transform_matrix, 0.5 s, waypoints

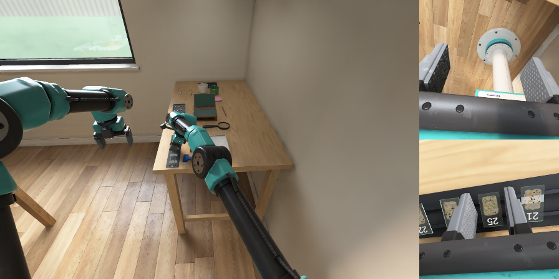R 852 46 25, 6 50 -87, 99 -13 0, 37. L 662 248 241, 0 0 -100, 0 -100 0, 94. Camera 55 -16 693, 77 -15 -62, -19 -98 0
right matrix: 0.112 0.992 0.064 0.852 0.859 -0.129 0.495 0.046 0.499 0.000 -0.866 0.025; gripper: 0.037
left matrix: 1.000 0.000 0.000 0.662 0.000 -1.000 0.000 0.248 0.000 0.000 -1.000 0.241; gripper: 0.094

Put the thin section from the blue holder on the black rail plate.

right matrix: 0.112 0.992 0.064 0.840 0.859 -0.129 0.495 0.032 0.499 -0.001 -0.866 0.103
